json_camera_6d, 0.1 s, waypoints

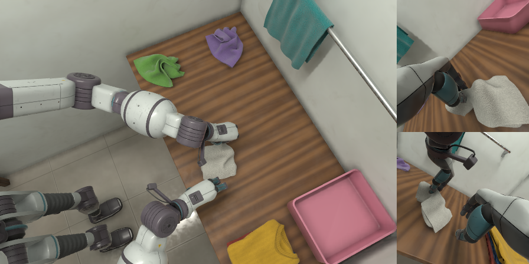R 35 205 1005, 25 13 96, 87 -47 -16, 45, tips 21 25 153, 30 91 155, 6 91 155. L 95 28 1091, -1 20 98, -95 31 -7, 5, tips 14 -36 154, 29 -60 154, 4 -64 156. Base. Camera 1148, 0 -33 -94
{"right": {"position": [0.035, 0.205, 1.005], "rotation": [-0.428, -0.874, 0.231, 0.869, -0.468, -0.160], "gripper": 0.045, "thumb": [0.021, 0.025, 0.153], "index": [0.030, 0.091, 0.155], "middle": [0.006, 0.091, 0.155]}, "left": {"position": [0.095, 0.028, 1.091], "rotation": [0.315, 0.929, -0.192, -0.949, 0.307, -0.070], "gripper": 0.005, "thumb": [0.014, -0.036, 0.154], "index": [0.029, -0.060, 0.154], "middle": [0.004, -0.064, 0.156]}, "base": [0.000, 0.000, 0.000]}

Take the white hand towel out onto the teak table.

{"right": {"position": [0.035, 0.204, 1.004], "rotation": [-0.428, -0.873, 0.231, 0.869, -0.469, -0.161], "gripper": 0.046, "thumb": [0.021, 0.025, 0.153], "index": [0.030, 0.091, 0.155], "middle": [0.006, 0.091, 0.155]}, "left": {"position": [0.095, 0.012, 1.116], "rotation": [0.324, 0.921, -0.218, -0.946, 0.315, -0.073], "gripper": 0.001, "thumb": [0.025, -0.076, 0.140], "index": [0.029, -0.040, 0.144], "middle": [0.007, -0.050, 0.149]}, "base": [0.001, 0.000, 0.000]}
